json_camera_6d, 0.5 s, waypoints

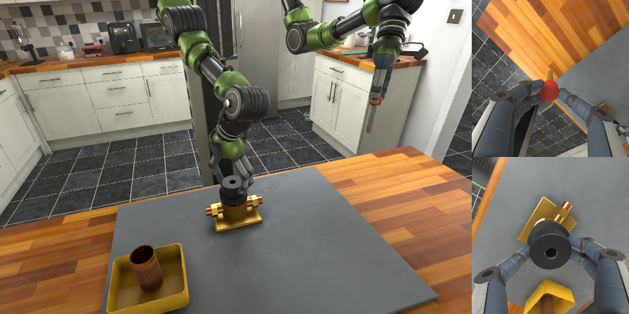R -9 70 699, 12 87 47, 81 19 -56, 51, tips 0 -35 145, 12 33 146, -12 33 146. L 375 -161 709, 8 82 56, -52 51 -68, 19, tips 0 19 145, 12 -17 146, -12 -17 146. Base. Camera 551, -5 -85 -53
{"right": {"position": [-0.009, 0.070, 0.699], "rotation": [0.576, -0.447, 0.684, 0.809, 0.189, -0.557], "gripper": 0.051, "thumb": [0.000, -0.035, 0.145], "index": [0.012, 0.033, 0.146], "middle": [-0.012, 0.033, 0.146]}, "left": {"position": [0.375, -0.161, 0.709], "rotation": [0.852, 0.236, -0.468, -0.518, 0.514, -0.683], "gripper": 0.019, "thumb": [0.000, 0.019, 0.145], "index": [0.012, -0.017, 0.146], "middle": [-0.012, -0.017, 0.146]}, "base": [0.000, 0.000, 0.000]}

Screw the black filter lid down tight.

{"right": {"position": [-0.009, 0.071, 0.697], "rotation": [0.966, 0.092, -0.240, -0.255, 0.443, -0.859], "gripper": 0.036, "thumb": [0.000, -0.008, 0.137], "index": [0.012, 0.014, 0.142], "middle": [-0.012, 0.013, 0.141]}, "left": {"position": [0.376, -0.160, 0.708], "rotation": [0.847, 0.247, -0.470, -0.526, 0.514, -0.678], "gripper": 0.004, "thumb": [0.000, -0.003, 0.136], "index": [0.012, 0.003, 0.137], "middle": [-0.012, 0.002, 0.138]}, "base": [0.000, 0.000, 0.000]}
